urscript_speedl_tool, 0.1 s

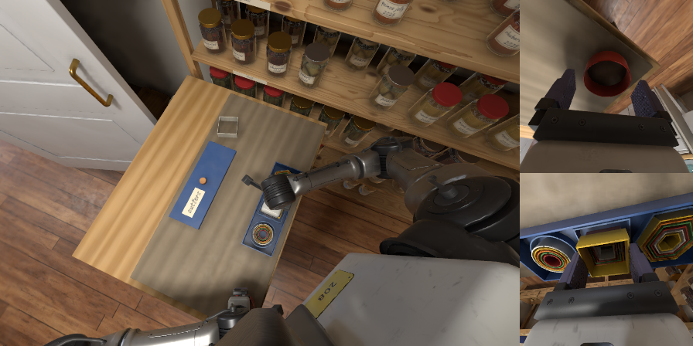R 46 720 131, 0 100 0, 39 0 92, 65. L -54 735 -173, 0 100 0, 0 0 -100, 90. Base. Camera 795, 0 95 32, 100 0 0

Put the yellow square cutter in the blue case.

speedl(in_tool([-0.002, -0.004, 0.045, 0.00, 0.00, 0.00]), a=5) # right
rq_move(115) # right
speedl(in_tool([-0.001, 0.002, 0.029, 0.00, 0.00, 0.00]), a=5) # left
rq_move(12) # left
set_base([0.000, 0.000, 0.00])
